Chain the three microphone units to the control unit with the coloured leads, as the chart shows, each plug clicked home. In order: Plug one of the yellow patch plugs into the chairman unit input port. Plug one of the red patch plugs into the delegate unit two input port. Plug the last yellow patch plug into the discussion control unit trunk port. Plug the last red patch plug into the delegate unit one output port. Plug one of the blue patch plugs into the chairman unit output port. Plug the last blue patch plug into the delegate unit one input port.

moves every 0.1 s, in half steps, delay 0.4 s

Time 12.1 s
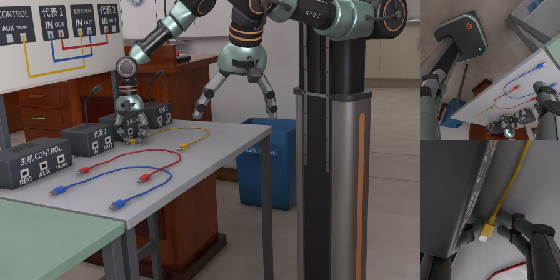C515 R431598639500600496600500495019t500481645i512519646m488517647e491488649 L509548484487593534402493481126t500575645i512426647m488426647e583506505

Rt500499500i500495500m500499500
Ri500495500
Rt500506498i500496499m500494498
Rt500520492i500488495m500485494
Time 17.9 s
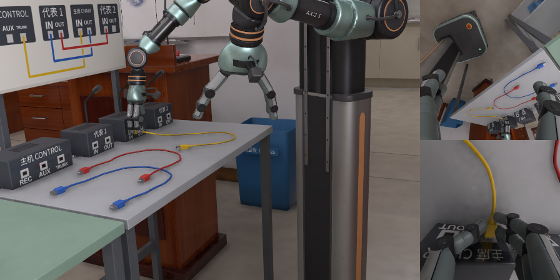C515 R434592648492599488476486404007t500489644i512513646m488513648e494478660 L510547484487593534402493481126t500575645i512426647m488426647e584506505

hold
hold
R489498506
R494498501
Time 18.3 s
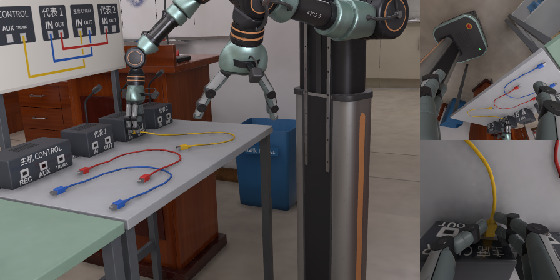C515 R433592648492599487476486404007t500489644i512513646m488513648e493479660 L510547484487593534402493481126t500575645i512426647m488426647e584506505

R500498498
R506498497
R507498495
R509498495
hold
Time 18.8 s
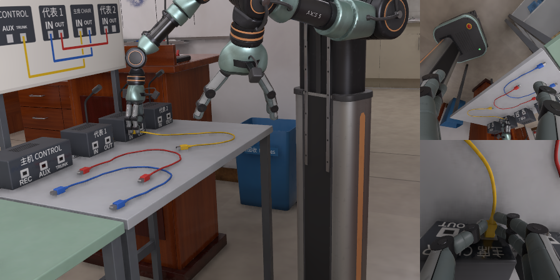C515 R433592648492599488476486404007t500489644i512513646m488513648e494479660 L510547484487593534402493481126t500575645i512426647m488426647e583506505

hold
R505498495t500525486i500480490m500476487
R504498497t500511494i500491496m500488494
Rt500495500i500504500m500504498
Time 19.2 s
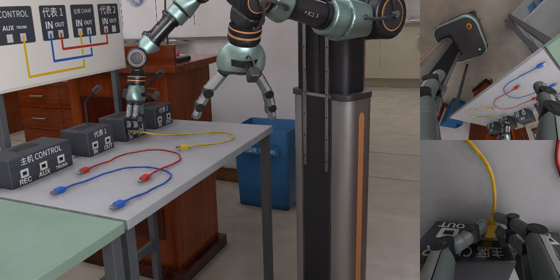C515 R433592648491599488477486404007t500489644i512513646m488513648e495478661 L509547484487593534402493481126t500575645i512426647m488426647e583506505

R502498500t500489501i500509500m500509499
Rt500488502i500510501m500510500
R502494500m500508500
R505482495t500497501i500503501m500503500
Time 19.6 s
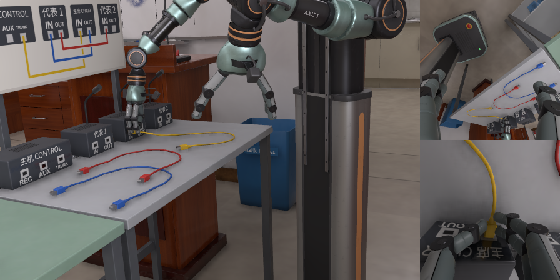C515 R433592648491599488477486404008t500488644i512513646m488513647e495478661 L509547484487593534402493481126t500575645i512426647m488426647e584506505

R510470488500496500500
R515460463502484500500
R512458433504470499500i500499500
R498466407504458499500
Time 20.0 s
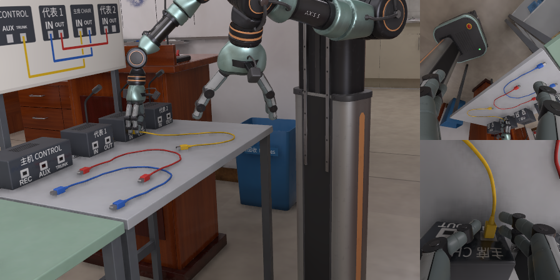C515 R433591648491599488476486404029t500476646i512522647m488522646e495477662 L509548484487593534402493481126t500575645i512426647m488426647e583506505

R483476391506448499500
R470484385506444499500
R462490384506444501500
R461494389506446501500
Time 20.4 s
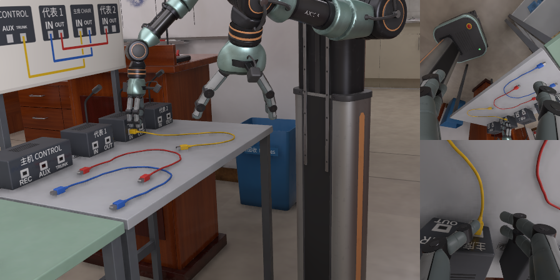C515 R435584638493599489491488401029t500477646i512522647m488523646e495473664 L509547484487593534402493481126t500575645i512426647m488426647e584506505

R458498387506446501500
R457500389504446501500
R457502389505446503500
R455506390505446503500
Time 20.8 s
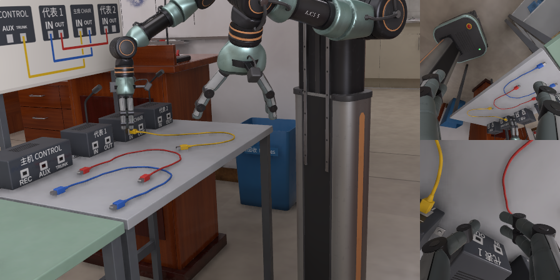C515 R429581615497600491531492405028t500477646i512522647m488523646e493489649 L509547484487593534402493481126t500575645i512426647m488426647e583506505

R455510394505448505500
R459514405505454505500
R465516418503460504500
R477514443503472504500
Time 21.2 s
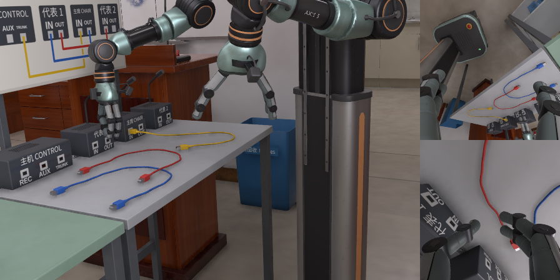C515 R420582594499600493561495421028t500477646i512522647m488523646e489499631 L509547484487593534402493481126t500575645i512426647m488426647e583506505

R486512462500482502500
R496508484500492502500
hold
R502498502
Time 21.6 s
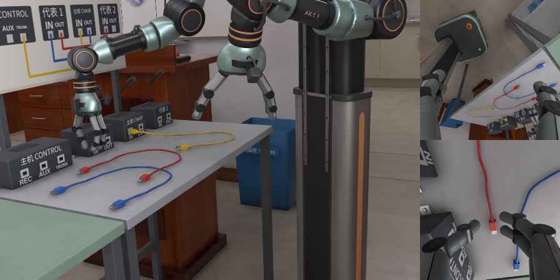C515 R411585574499600496584499446028t500477646i512522647m488523646e481502609 L509548484487593534402493481126t500575645i512426647m488426647e584506505

hold
R502500500
R502512502
R502528502
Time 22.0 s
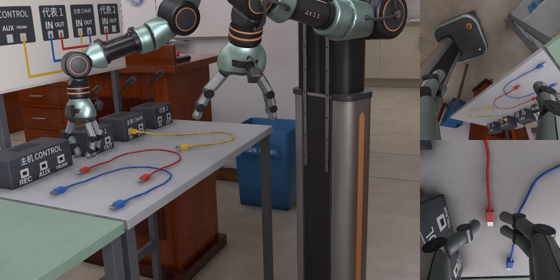C515 R409587569498600496588500453028t500477646i512522647m488523646e479502603 L509548484487593534402493481126t500575645i512426647m488426647e584506505

R502538502
R502542502
R502534502
R502520500
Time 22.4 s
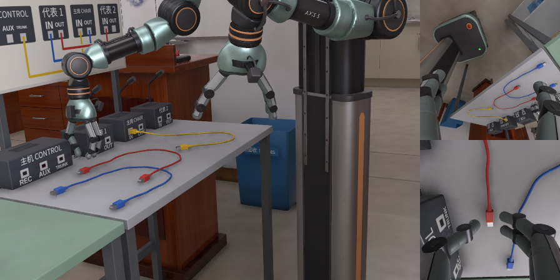C515 R409588569498600496588500453028t500477646i512522647m488523646e478502603 L509548484487593534402493481126t500575645i512426647m488426647e584506505

R502508500
hold
hold
hold
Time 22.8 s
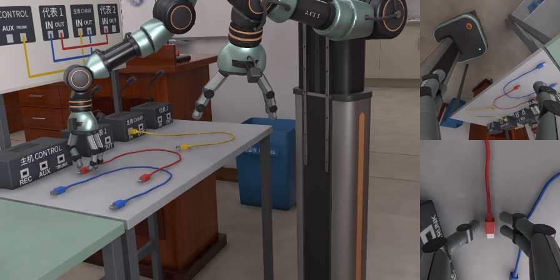C515 R409597570498600496588500453028t500477646i512522647m488523646e475500599 L509548484487593534402493481126t500575645i512426647m488426647e584506505

Ri500501500
Rt500505500i500496500m500496500
R502500502i500495500
R502502502t500505500m500496500
Rt500505500i500495500m500495500
R500502502500500500500t500505500i500495500
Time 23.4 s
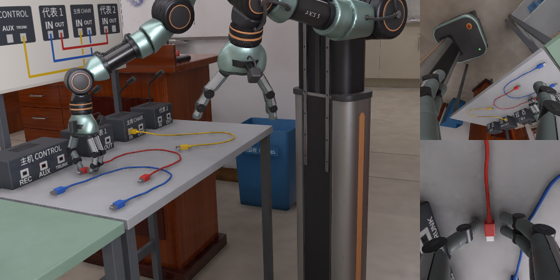C515 R409598569498600496588500453028t500477646i512521647m488523646e475500598 L509548484487593534402493481126t500575645i512426647m488426647e584506505

Rt500505500m500496500
Rt500505500i500495500m500495500
Rt500501500i500496500m500500501
Ri500496500m500501500
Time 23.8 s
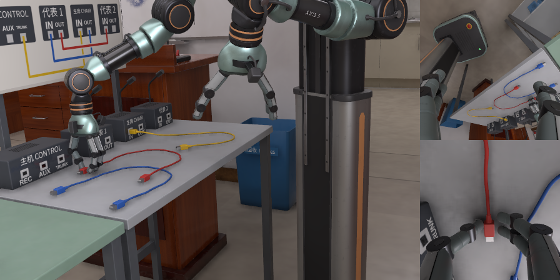C515 R410598569498600496588500453018t500482646i512518646m488518646e475500598 L509548484487593534402493481126t500575645i512426647m488426647e584506505

Rt500507498i500497499m500495498
Rt500519491i500488495m500484494
Rt500529483i500480490m500476489
Rt500531481i500477488m500474488
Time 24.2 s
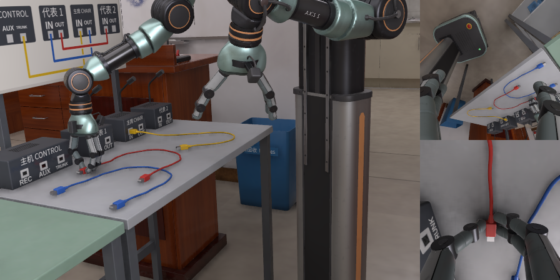C515 R409598570498600496588500453011t500486646i512513647m488516647e474500598 L509548484487593534402493481126t500575645i512426647m488426647e584506505

hold
R502498500
R502486500500502500500
R505470503500504500500
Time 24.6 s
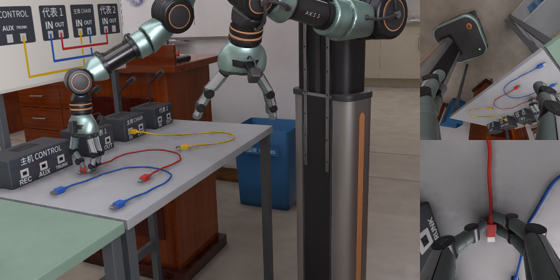C515 R409598570498600496588500453007t500488645i512511646m488515647e474500598 L509548484487593534402493481126t500575645i512426647m488426647e584506505

R513450518500514500500
R526436538500526498500
R545436566499538496500t500524485i500487493m500472486
R558446588497544496500
